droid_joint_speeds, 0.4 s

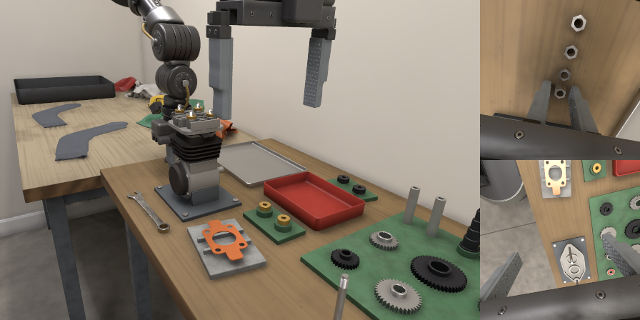R joints 132 41 -128 124 -66 21 -106, 442 -299 266, 0 0 -100, 100 6 0, 110. L joints 93 13 -125 99 -55 -2 88, 488 131 14, 0 0 -100, 100 6 0, 25. Torso joints 767. Base. Camera 235 -590 339, 47 80 -37, 87 -49 3

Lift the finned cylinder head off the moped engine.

[0.00, 0.00, 0.00, 0.00, 0.00, 0.00, 0.00, 0.00, 0.04, 0.01, 0.02, 0.04, -0.03, 0.02, 0.02, 0.76, 0.000, 0.000, 0.000, 0.000]
